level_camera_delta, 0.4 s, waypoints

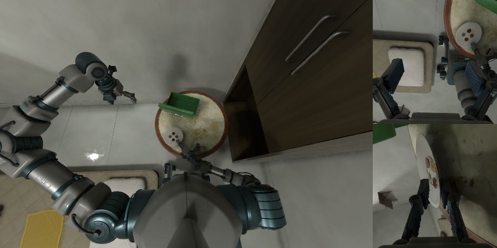R -58 915 204, -57 39 72, 24 92 -31, 19. L -301 524 313, 0 100 0, 100 0 6, 96. Camera 1460, 0 93 36, 100 0 0

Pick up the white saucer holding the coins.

R500500500500500500482 L500499500500500500500
